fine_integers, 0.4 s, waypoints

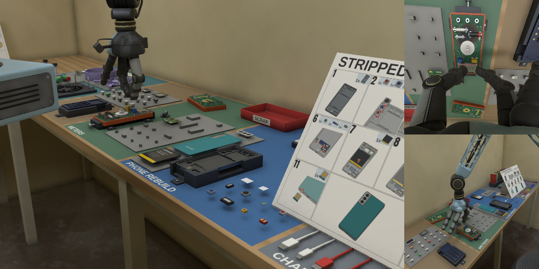R 664 168 88, 1 -1 -100, 36 93 0, 17, tips 0 -21 176, 30 125 157, 0 19 179, -30 125 157. Camera -325 -747 390, 79 53 -32, 55 -83 -2
66385,16777,8831,5762,30787,-69,1672,0,-2104,17598,3034,12487,15666,0,1898,17852,-3034,12502,15673

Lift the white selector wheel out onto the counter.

62531,17434,7205,5581,30897,1,1700,0,-2169,17590,3034,12528,15625,0,1973,17849,-3034,12493,15682
